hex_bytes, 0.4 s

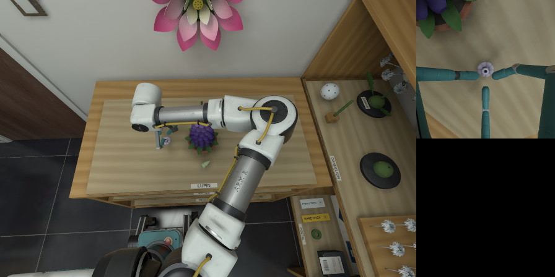R -174 783 347, 0 100 0, -88 0 -48, 27, tips 0 -20 167, 17 10 168, -17 10 168. Base. Camera 1587, 2 91 40, 100 -2 0

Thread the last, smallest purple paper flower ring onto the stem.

7FE7F0972800800800E6E8008297ED7D17D87E88347EA7E7800800800
